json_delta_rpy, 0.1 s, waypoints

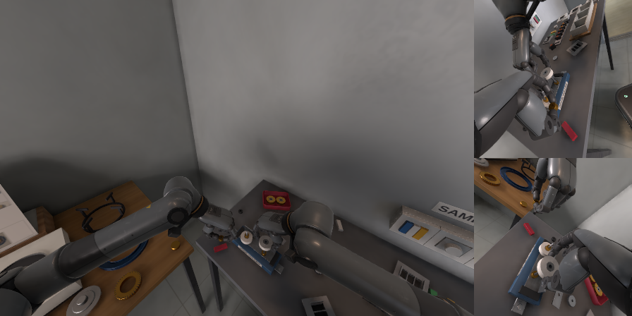R 447 -29 103, 1 -1 -100, 56 83 0, 24, tips 16 18 124, 26 73 125, 6 44 64, -13 42 57. L 418 115 122, 0 -1 -100, -22 98 -1, 4, tips 17 -31 107, 25 -58 109, 6 -44 65, -13 -42 58. Base. Camera 138 16 621, 83 15 -54, 18 -98 0

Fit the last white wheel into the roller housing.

{"right": {"position": {"x": 0.2, "y": 0.2, "z": -3.5}, "grip": 0.10, "thumb": {"thumb_x": 1.3, "thumb_y": 11.2, "thumb_z": -2.2}, "index": {"index_x": -1.0, "index_y": -10.2, "index_z": -2.4}, "middle": {"middle_x": 0.0, "middle_y": 0.0, "middle_z": -0.1}, "ring": {"ring_x": 0.2, "ring_y": -0.8, "ring_z": 0.4}}, "left": {"position": {"x": -0.1, "y": -0.2, "z": 0.0}, "grip": 0.01, "thumb": {"thumb_x": 0.8, "thumb_y": -3.4, "thumb_z": -1.3}, "index": {"index_x": 0.0, "index_y": 3.4, "index_z": -1.8}, "middle": {"middle_x": 0.0, "middle_y": 0.5, "middle_z": 0.7}, "ring": {"ring_x": 0.2, "ring_y": 0.7, "ring_z": 0.9}}}
